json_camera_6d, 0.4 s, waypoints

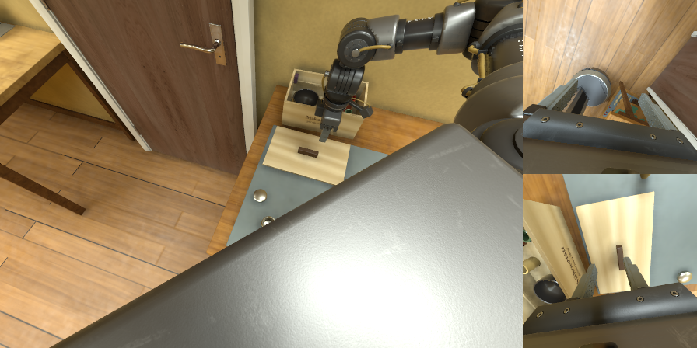R 198 -134 756, 0 46 89, -25 86 -45, 47. L -502 141 401, 0 47 88, 5 -88 47, 110. Base. Head -30 62. Camera 738, 0 -47 -88
{"right": {"position": [0.198, -0.134, 0.756], "rotation": [0.969, 0.220, -0.114, -0.248, 0.859, -0.447], "gripper": 0.047}, "left": {"position": [-0.502, 0.141, 0.401], "rotation": [-0.999, -0.044, 0.024, 0.050, -0.882, 0.469], "gripper": 0.110}, "base": [0.000, 0.000, 0.000], "head": [-0.522, 1.082]}

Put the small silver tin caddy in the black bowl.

{"right": {"position": [0.142, -0.052, 0.730], "rotation": [0.979, -0.181, 0.094, 0.204, 0.866, -0.456], "gripper": 0.047}, "left": {"position": [-0.502, 0.141, 0.401], "rotation": [-0.999, -0.043, 0.024, 0.050, -0.882, 0.469], "gripper": 0.110}, "base": [0.000, 0.000, 0.000], "head": [-0.522, 1.082]}
